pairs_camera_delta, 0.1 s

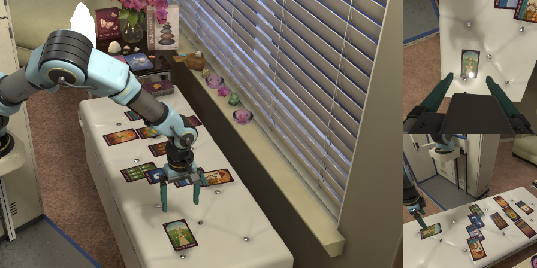R -58 192 1609, -2 81 58, 93 -20 31, 80. Camera 1209, 3 -82 -58

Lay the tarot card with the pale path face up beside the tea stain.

done
